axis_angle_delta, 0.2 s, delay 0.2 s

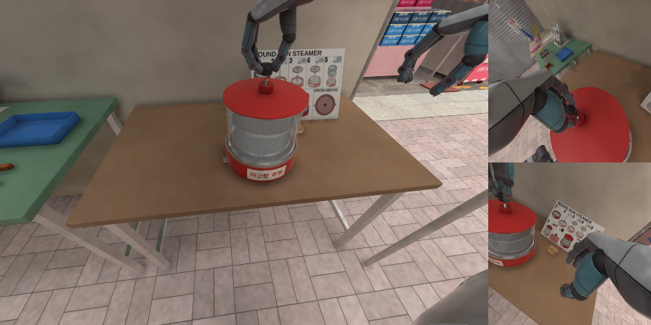R 495 -581 317, 1 17 -98, 100 -8 0, 54, tips 21 21 153, 34 95 155, 9 96 154. L 686 -266 334, 1 1 -100, -41 -91 -1, 21, tips 22 -36 153, 34 -77 154, 8 -78 155. Base. Camera 252 -30 489, 64 -25 -73, -37 -93 0

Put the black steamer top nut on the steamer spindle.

right position: 0.0 0.0 0.0; gripper: 5.5; thumb: 0.0 0.0 0.0; index: 0.0 0.1 0.0; middle: 0.0 0.1 0.0
left position: 0.0 -0.2 -0.4; rotation: -0.57 0.32 -0.76 0.2; gripper: 0.6; thumb: 0.3 -2.7 -0.9; index: -0.2 1.4 -0.5; middle: 0.0 1.4 -0.5
base: 0.0 0.0 0.0
